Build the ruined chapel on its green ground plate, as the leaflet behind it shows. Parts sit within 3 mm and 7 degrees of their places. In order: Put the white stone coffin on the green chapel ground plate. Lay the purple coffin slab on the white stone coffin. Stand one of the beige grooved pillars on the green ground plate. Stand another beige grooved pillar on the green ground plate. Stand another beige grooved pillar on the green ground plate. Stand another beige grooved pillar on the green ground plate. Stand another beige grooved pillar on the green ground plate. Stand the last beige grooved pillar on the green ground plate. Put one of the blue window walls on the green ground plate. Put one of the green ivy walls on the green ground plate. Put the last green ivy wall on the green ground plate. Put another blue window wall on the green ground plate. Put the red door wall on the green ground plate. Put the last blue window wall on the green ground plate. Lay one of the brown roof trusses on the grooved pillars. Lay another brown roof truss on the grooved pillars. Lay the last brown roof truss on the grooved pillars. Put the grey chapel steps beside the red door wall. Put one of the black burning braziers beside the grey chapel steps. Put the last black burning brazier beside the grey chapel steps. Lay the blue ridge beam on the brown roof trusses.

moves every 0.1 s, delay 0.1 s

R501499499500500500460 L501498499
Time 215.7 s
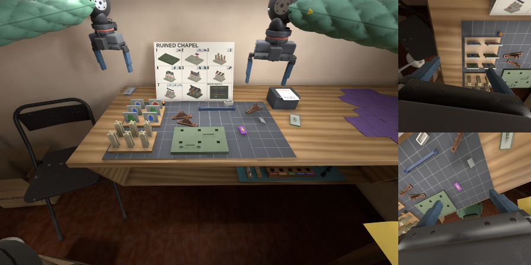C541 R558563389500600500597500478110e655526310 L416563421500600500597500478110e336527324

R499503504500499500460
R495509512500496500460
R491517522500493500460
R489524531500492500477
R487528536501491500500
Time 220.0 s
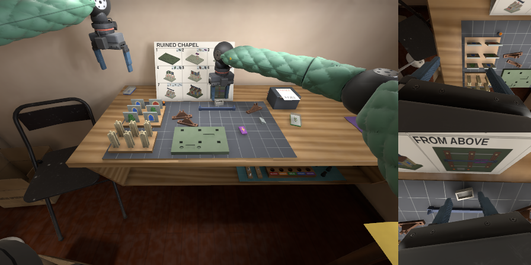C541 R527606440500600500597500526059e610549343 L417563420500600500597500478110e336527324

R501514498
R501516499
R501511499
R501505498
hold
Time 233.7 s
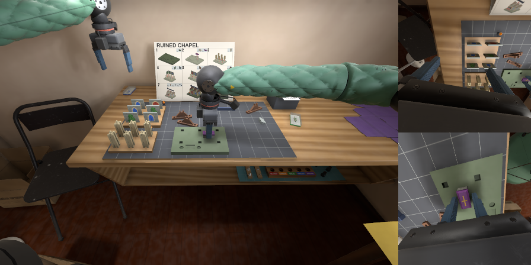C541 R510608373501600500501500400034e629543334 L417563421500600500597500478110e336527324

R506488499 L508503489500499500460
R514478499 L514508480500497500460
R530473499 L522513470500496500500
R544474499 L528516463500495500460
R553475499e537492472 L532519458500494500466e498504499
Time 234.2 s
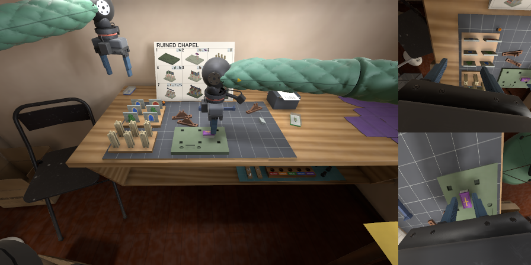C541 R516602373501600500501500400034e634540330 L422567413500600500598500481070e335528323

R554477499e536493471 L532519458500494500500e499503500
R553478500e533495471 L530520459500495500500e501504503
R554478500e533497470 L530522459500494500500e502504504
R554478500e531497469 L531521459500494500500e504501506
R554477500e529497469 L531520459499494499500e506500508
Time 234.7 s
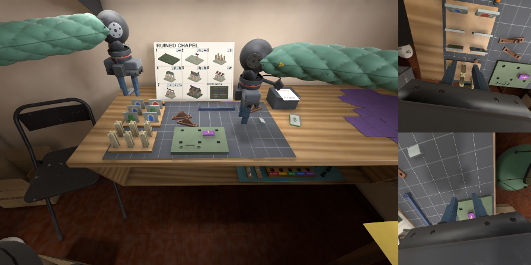C541 R543590374500600500501500400034e654536313 L437578393499600501600501492036e333531322

R554477500e527498469 L528520462499495499500
R554477499e525499469 L523520468500496500500
R552479499e523500470 L515517480500497500500
R553478500e521501471 L507513490
R549481500e517499474 L502506496
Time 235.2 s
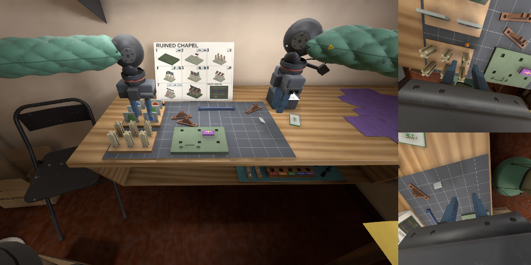C540 R571579374500600500501500400034e669534295 L450589376499600501600501500036e335531325

R545485499 L501502498
R530495499
R518502499
R507504499
R502501499
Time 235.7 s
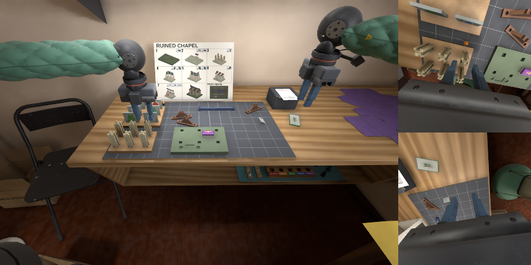C540 R590574374500600500501500400034e676534284 L450591375500600500600500500036e334532325

hold
hold
hold
hold
L500498498
L501497498
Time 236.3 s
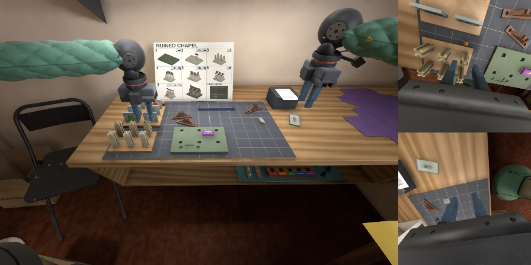C540 R590575374501600500501500400034e677535283 L450591375500600500600500500036e334532325

hold
hold
hold
L500510499
L499521499
L499522499
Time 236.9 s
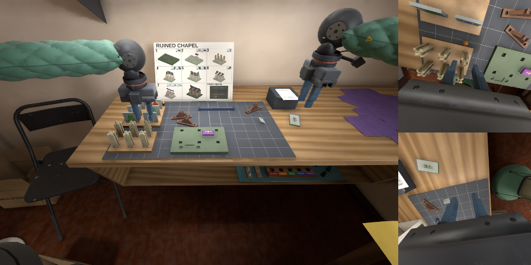C540 R590575374501600500501500400034e676535283 L450592375500600500600500500036e334532325

L500516499
L501508499
hold
hold
L500498499500500500464
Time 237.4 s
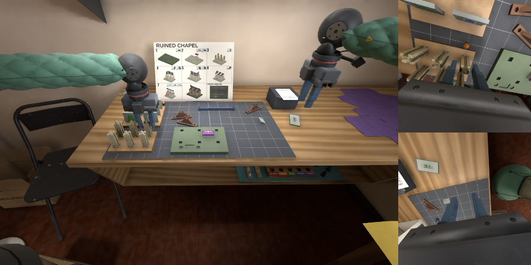C540 R590575374501600500501500400034e676535283 L450600375500600500600500500036e334535326

hold
hold
hold
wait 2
L501487499
L504476499e506489505
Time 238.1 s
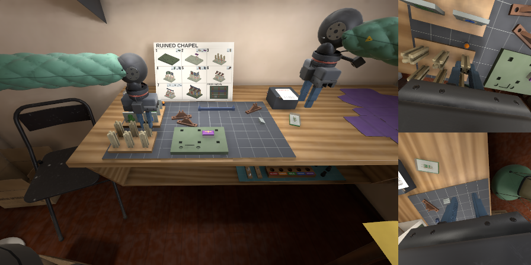C540 R590575374501600500501500400034e676535283 L450600375500600500600500500019e334535326

L518470501e516483516
L534473502e528478528
L546481504e538478537
L551488504e542480539
L552492504e545483539
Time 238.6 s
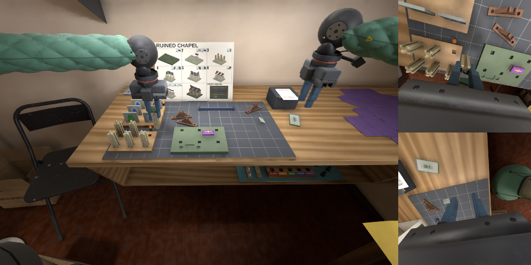C540 R590574374501600500501500400034e677535283 L462588376500600500600500500019e344526334

L551494504e546486537
L551494504e548486535
L551495504e549486532
L551495504
L551495504
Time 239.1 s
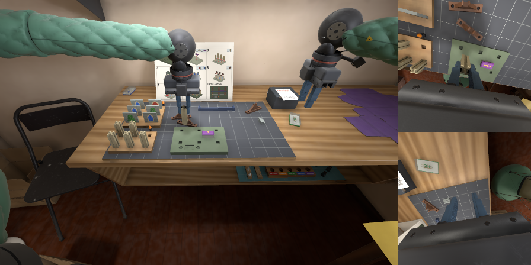C541 R590575374501600500501500400034e676535283 L489586379499600500600501500019e367517351

L551498504
L549503504e550498525
L539513504e542501520
L527521502
L513521500
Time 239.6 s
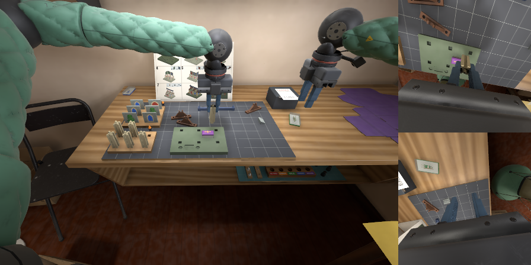C541 R590575374500600500501500400034e676535283 L514588381499600500600501500019e391513363

L503515500
L499507500
hold
hold
hold
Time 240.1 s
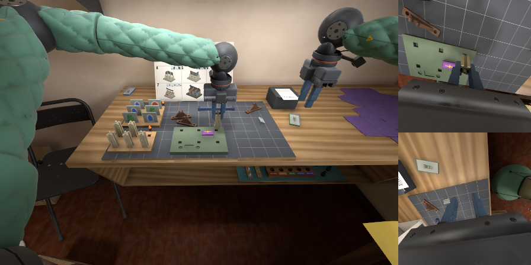C541 R590575374500600500501500400034e676534283 L518595382500600500600500500019e395516366

hold
hold
hold
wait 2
L498499499
L497499499
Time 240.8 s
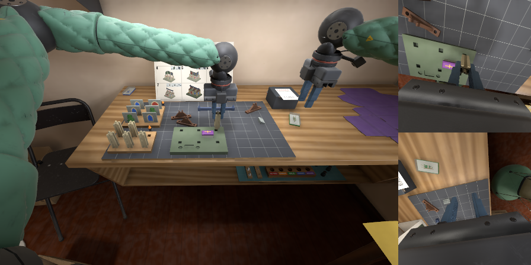C541 R590575374500600500501500400034e676535283 L518595382500600500600500500019e395516366

hold
hold
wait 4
L499500500
L500501500500501500500
L500503500
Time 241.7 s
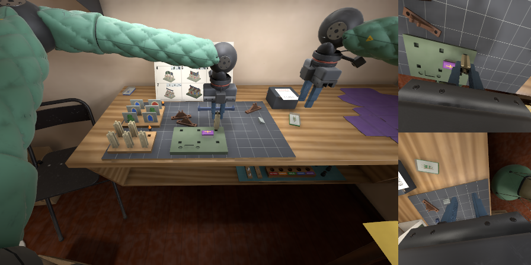C541 R590575374500600500501500400034e676535283 L517595382500600500600500500019e394517366

L499504499
L499506499
L499506499
L499506499
L499504499
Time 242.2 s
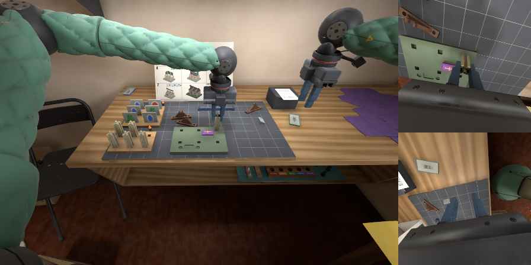C541 R590575374500600500501500400034e676535283 L518598382499600500600501500019e395518367

L499502499500500499500
hold
hold
L499500499500500500511
hold
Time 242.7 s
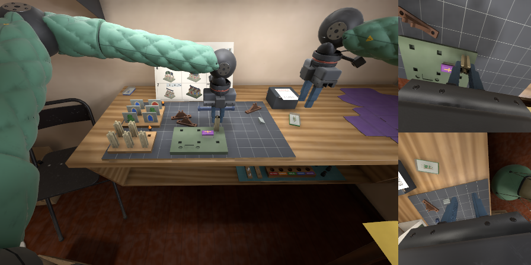C541 R590575374500600500501500400034e676535283 L517599382500600500600500500019e395519367

hold
hold
L499497499
L499486499
L497474499e500491497
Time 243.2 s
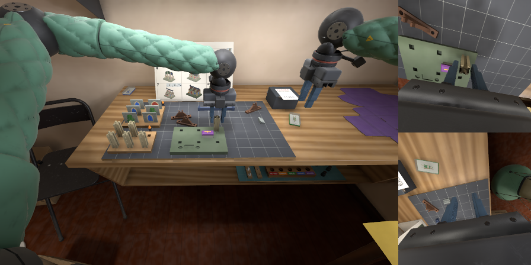C541 R590575374500600500501500400034e676535283 L517599382500600500600500500030e395519367

L489467496e492488493
L479465492500500500506e481490489
L464476488e467498485
L452489485e456503480
L447498483e453509478
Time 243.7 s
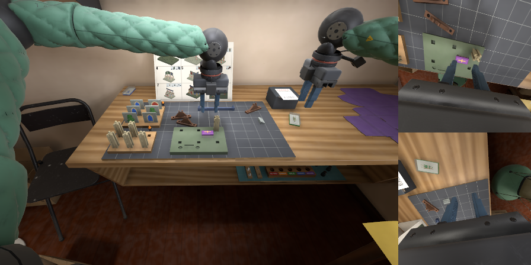C541 R590575374500600500501500400034e676535283 L506585379500600500600500499036e385513361

L448500483e455512477
L449502483e455514475
L449501482e454516472
L449501482500499500500e454516469
L449501482e457517467
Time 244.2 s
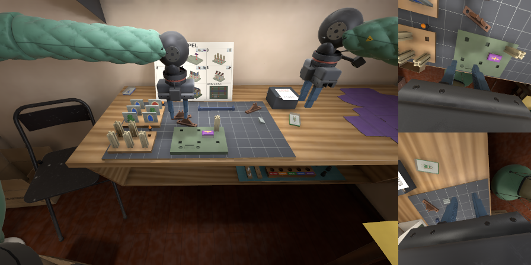C541 R590575374500600500501500400034e676535283 L480586370500600500600500500036e359519346

L448501482e455519463
L450501483e460521463
L453502485e464522464
L461504487e471520469
L475508491
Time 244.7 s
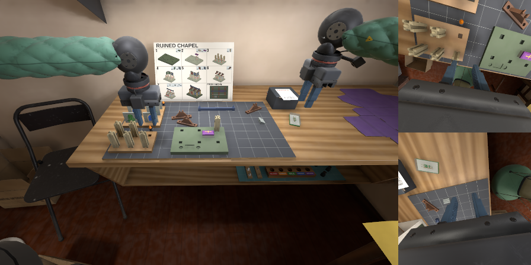C540 R590575374500600500501500400034e677535283 L454588362500600500600500500036e336529326

L491510496
L500507498
hold
L501498499
hold
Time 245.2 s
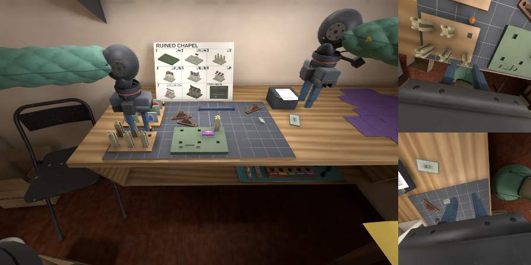C540 R590575374500600500501500400034e676535283 L450591360500600500600500500036e330534320

hold
hold
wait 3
L502499499
L503499499
hold
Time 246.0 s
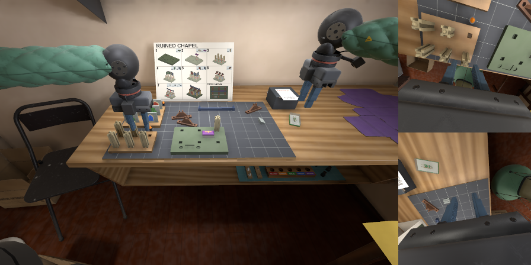C540 R590575374501600500501500400034e677535283 L450591361500600500600500500036e331533320

hold
hold
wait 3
L500509498
L500520497
L500522498
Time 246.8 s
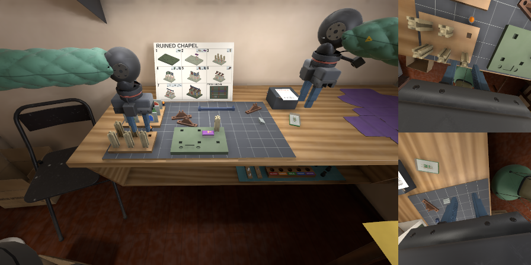C540 R590575374500600500501500400034e676535283 L450594360500600500600500500036e331534321

L500515499
L500508499
hold
hold
L501498499500500500464
hold
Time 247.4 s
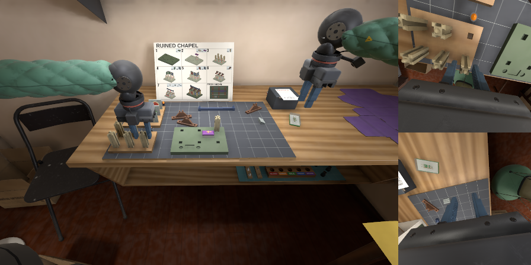C540 R590575374501600500501500400034e677535283 L450600360500600500600500500036e331537321

hold
hold
hold
hold
L501486499e503493503
L505474499e507487506
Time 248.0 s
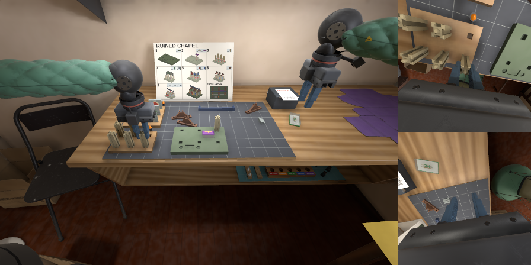C540 R590575374501600500501500400034e677535283 L450600360500600500600500500019e331537321

L522472500e519480521
R501499499 L541478501e534476538
L552487503e544474546
L555495503e548477546
L555498502e551481544
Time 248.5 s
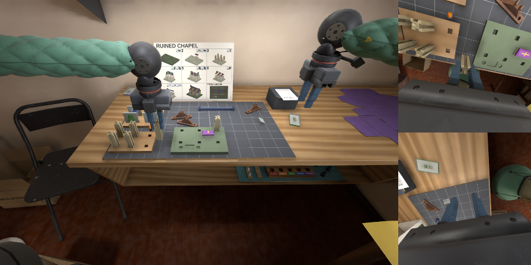C540 R590575374500600500501500400034e676535283 L467590361500600500600500500019e342526333

L555500501e553484542
L554500502e554487539
L556500502e555487537
L555501502e556491534
L555501502e556493531
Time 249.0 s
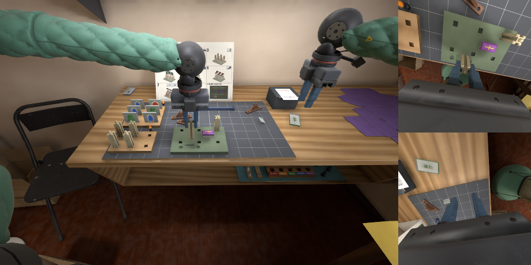C541 R590575374500600500501500400034e676535283 L496590363500600500600500500019e369516353

L549503502e551498526
L542504502e546502522
L527507501e530504515
L512509500
L503506499
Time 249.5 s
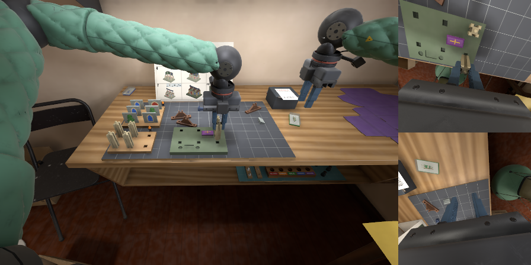C541 R590575374500600500501500400034e675535283 L517594364500600500600500500019e393513365

hold
hold
hold
hold
hold
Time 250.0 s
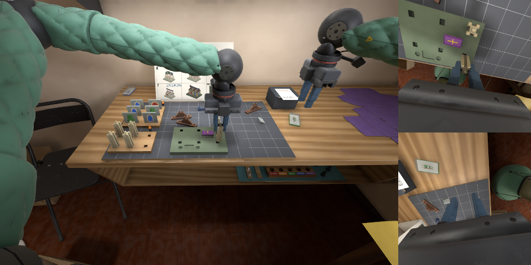C541 R590575374500600500501500400034e676535283 L518595364500600500600500500019e395514365

hold
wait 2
L498499500
L497499500
hold
L498498499
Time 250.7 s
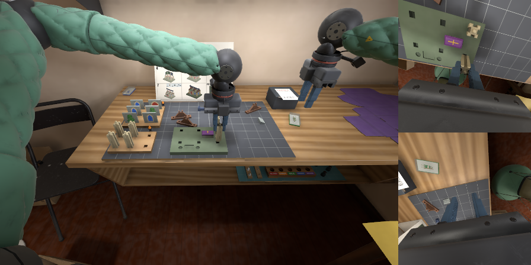C541 R590575374500600500501500400034e676535283 L517595364500600500600500500019e394514365

hold
hold
L499501499
L499504499500501499500
L499506500
L499506500
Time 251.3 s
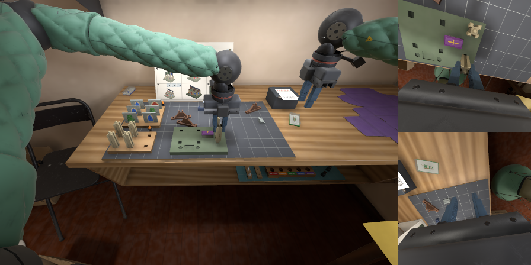C541 R590575374500600500501500400034e676535283 L517596364501600500600499500019e394515365

L499505499
L499504499
L499503499
L499503499
L499502499
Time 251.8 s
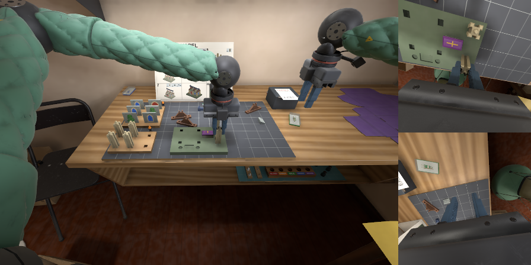C541 R590575374500600500501500400034e676535283 L517599364501600500600499500019e394517366

hold
hold
L499500499500500500511
hold
hold
hold
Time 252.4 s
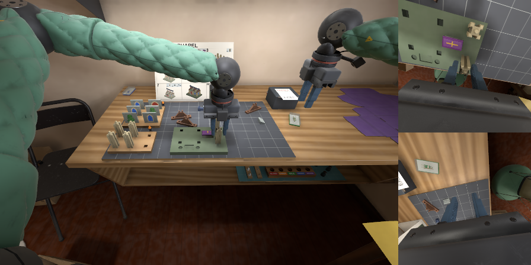C541 R590575374500600500501500400034e676535283 L517600364500600500600500499030e394517366

L499492499
L499480499
L493470500e494490494
L483465501e484488489
L470470503500500500506e472494485
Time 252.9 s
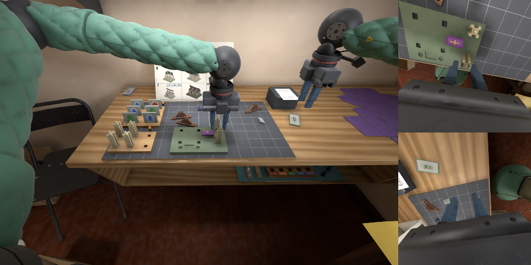C541 R590575374500600500501500400034e676535283 L516592364500600500600500499030e392514364

L456482505e458504481
L447494507e453513479
L444499507e450515476
L447501506e454516476
L447501506e456517474
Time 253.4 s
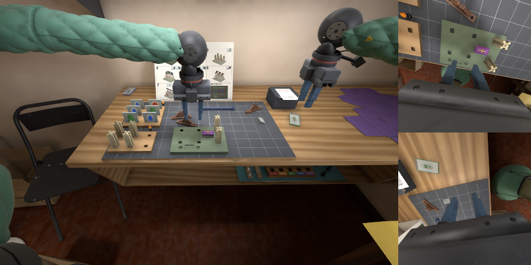C541 R590575374500600500501500400034e676535283 L492585368501600500600499499036e370515353

L447500506e457518472
L446500506e458518469
L446501506
L446501507
L447501507500499501500
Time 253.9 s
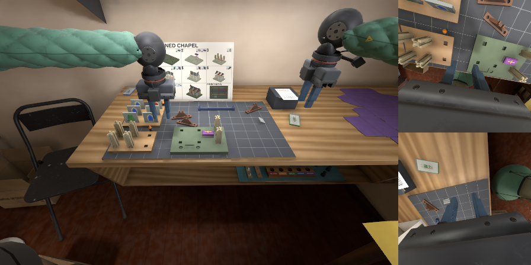C540 R590575374500600500501500400034e676535283 L464586371501600500600499499036e345524336

L446501506e468520466
L450501505e473517468
L455501505e478517472
L467505504e485514481
L483510501
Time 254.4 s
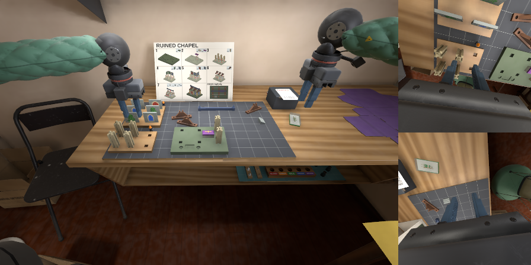C540 R590574374501600500501500400034e677535283 L438588375501600500600499500036e328535317

L497509499
hold
hold
hold
hold
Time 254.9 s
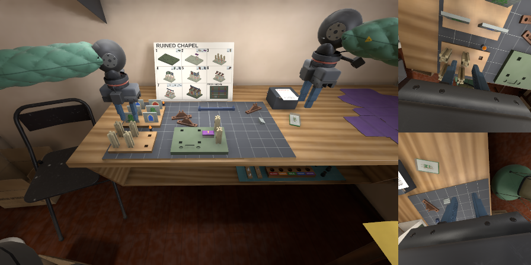C540 R590575374500600500501500400034e677535283 L436591375500600500600500500036e326538313

hold
hold
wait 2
L502498499
L503498499
hold
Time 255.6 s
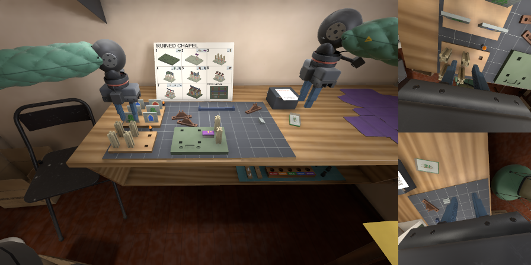C540 R590575374501600500501500400034e677535283 L436591375500600500600500500036e326538314

hold
hold
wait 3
L501510498
L501520498
L500522498
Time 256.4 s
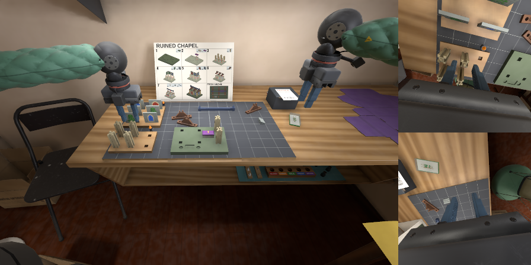C540 R590575374501600500501500400034e677535283 L437594375500600500600500500036e326538314

L500516499
L500508499
hold
hold
L501498498501500500464
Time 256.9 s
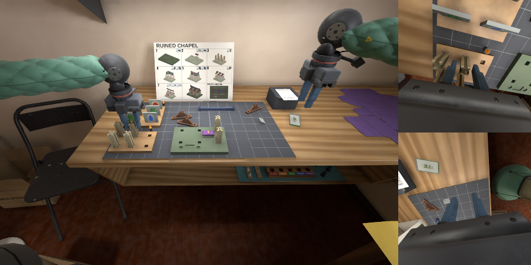C540 R590575374501600500501500400034e677535283 L436600375500600500600500500036e326541314

hold
hold
hold
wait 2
L501487499
L505476500e507488508
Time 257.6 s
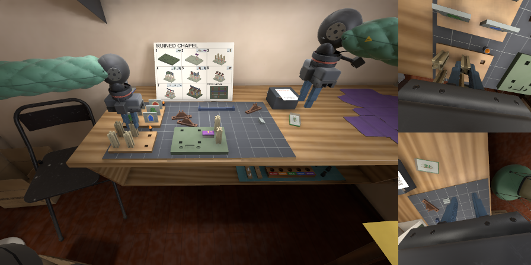C540 R590575374501600500501500400034e677535283 L436600375500600501600500500019e326541314

L520472501
L537476503
L549486505
L552494505e539479545
L553499504e542479544
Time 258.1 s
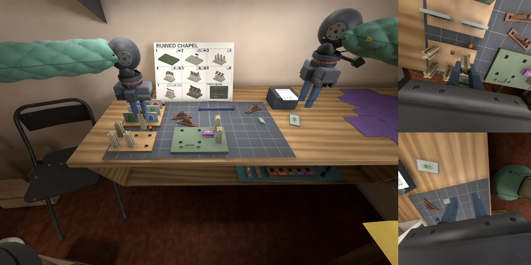C540 R590575374501600500501500400034e677535283 L449590377500600501600500500019e334532325

L553499504e544480542
L553500504
L553500505
L553501505
L551501504e549491534
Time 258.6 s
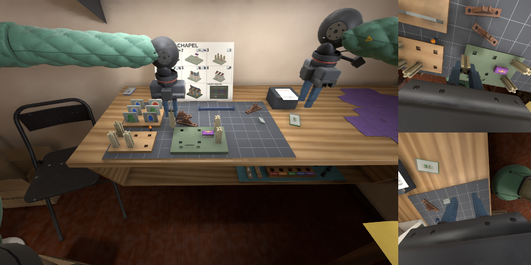C541 R590575374501600500501500400034e676535283 L477590380500600500600500500019e356522345

L547503504e547492530
L540504503e540497525
L525507501e527502517
L511508501
L502506500
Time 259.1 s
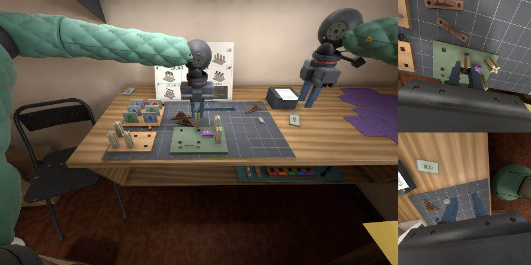C541 R590575374500600500501500400034e676535283 L499593382500600500600500500019e376519358

hold
L499499499
hold
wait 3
L498499499
L497499499
